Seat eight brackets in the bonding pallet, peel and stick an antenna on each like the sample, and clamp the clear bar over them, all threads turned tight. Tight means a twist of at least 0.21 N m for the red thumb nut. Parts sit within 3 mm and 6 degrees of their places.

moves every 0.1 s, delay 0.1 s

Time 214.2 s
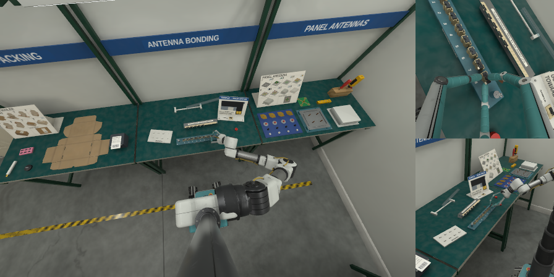C566 R513775379460576551572492569015t500486699i512507699m488507699e617706293

R499499499
R499499500499499500500
R498495503495494499500
R498492507489488497500
R498491509486484497500
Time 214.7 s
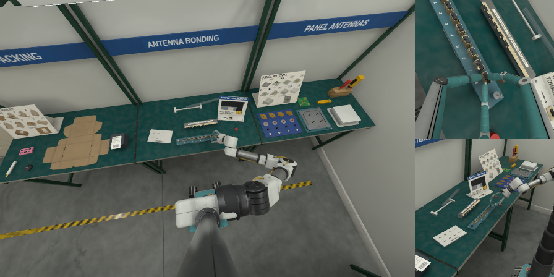C565 R512775379459577548570494571015t500486699i512507699m488507699e617705294

R497493508486484498500
R497496504490489499500
hold
R499498499
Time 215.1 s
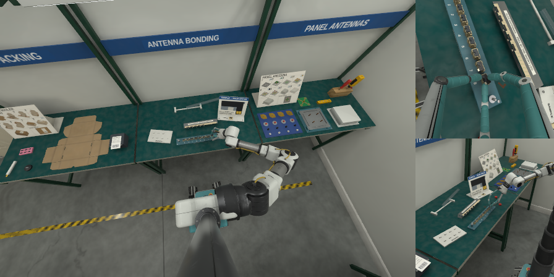C566 R512774381454583531559502581015t500486699i512507699m488507699e616696303

hold
hold
hold
R498499499500509500500
R498499499500517500500
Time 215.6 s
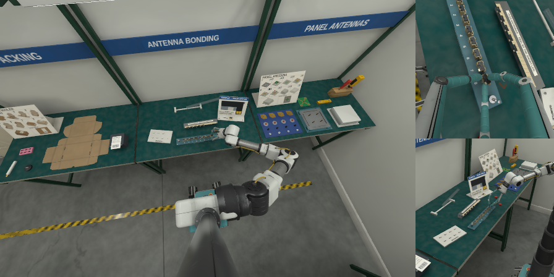C566 R512774381454584529558503581015t500486699i512507699m488507699e616695304

R497499498500517500500
hold
R499498499
hold
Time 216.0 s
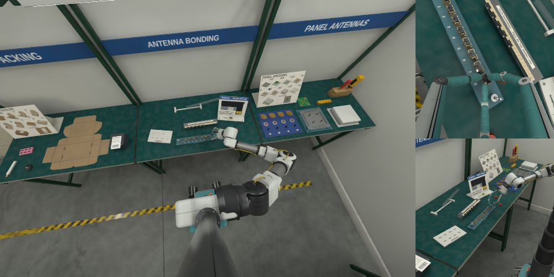C566 R512774381459584536570503572015t500486699i512507699m488507699e615699303

hold
hold
R499505499
R499510499
R499512499e499502499
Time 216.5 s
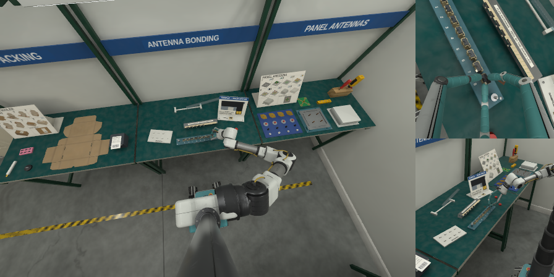C566 R512774381460584536571503571015t500486699i512507699m488507699e615700303

R499510499e499501500
R500508499
R499506500
R499505499
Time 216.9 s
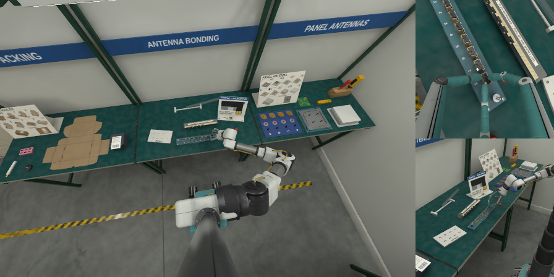C566 R512778381460584536571503571015t500486699i512507699m488507699e614701303

R499505499
R499504499
R500503499501500499500
R500503498505500500500
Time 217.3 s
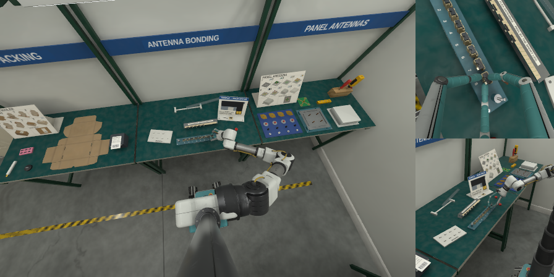C566 R512780381460584536571503571015t500486699i512507699m488507699e614701302

R500504497509500501500
R500504496512500501500
R500504495513500501500
R500501495510500501500
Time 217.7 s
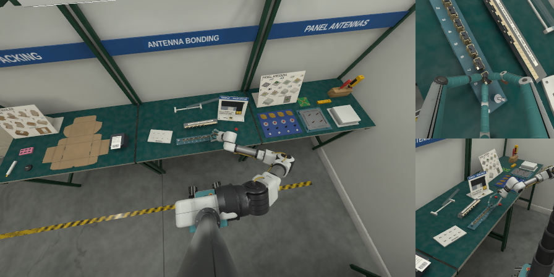C565 R512780382459581542570498571015t500486699i513507699m489507699e614704299

R501498494
R501496493
R501494493i497500500
R501492494i498499500
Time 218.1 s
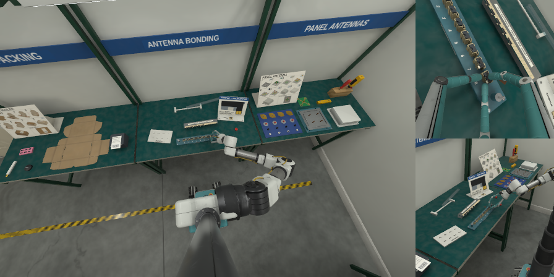C566 R512780381458577549571493571016t500486699i513508700m488507699e616706295

R501490495
R501488496501500500500i501500500
R500487497502500500500i501500500
hold
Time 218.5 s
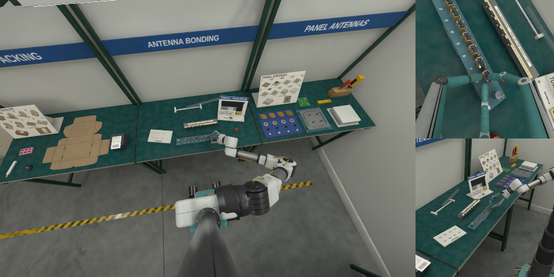C566 R513778379458576549571493571014t500486699i511507700m488507699e617705294

R499494498
hold
hold
hold
